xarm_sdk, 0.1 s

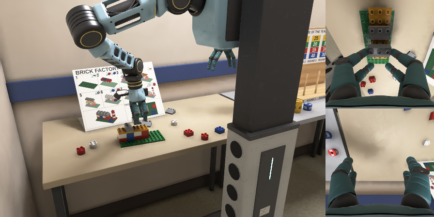R 367 -186 257, 0 0 -100, 0 100 0, 112, tips 19 -66 131, 19 66 131, -19 66 131, -19 -66 131. L 285 291 99, -1 -8 -100, 99 -12 0, 43, tips 19 29 131, 19 -30 131, -19 -21 130, -19 21 130. Base. Camera -667 616 510, 85 -39 -35, -42 -91 -2
right.set_servo_cartesian([366.7, -185.8, 256.5, 179.9, 0.0, 180.0])
right.set_gripper_position(850)
right.move_thumb(18.6, -65.8, 131.2)
right.move_index(18.6, 65.7, 131.2)
right.move_middle(-18.6, 65.7, 131.2)
right.move_ring(-18.6, -65.7, 131.2)
left.set_servo_cartesian([284.7, 290.5, 98.9, -180.0, 4.8, 82.9])
left.set_gripper_position(326)
left.move_thumb(18.5, 28.7, 130.9)
left.move_index(18.6, -30.4, 131.1)
left.move_middle(-18.6, -21.0, 129.6)
left.move_ring(-18.6, 21.0, 129.5)
base.move(0.0, 0.0, 0.0)

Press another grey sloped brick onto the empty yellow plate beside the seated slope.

right.set_servo_cartesian([366.9, -185.8, 256.5, 179.9, -0.1, 180.0])
left.set_servo_cartesian([286.5, 290.7, 87.4, -179.9, 4.9, 83.4])
left.set_gripper_position(199)
left.move_thumb(18.5, 4.7, 122.0)
left.move_index(18.6, 6.6, 116.1)
left.move_middle(-18.6, 6.0, 116.6)
left.move_ring(-18.6, -6.0, 116.5)
base.move(0.0, 0.2, 0.0)
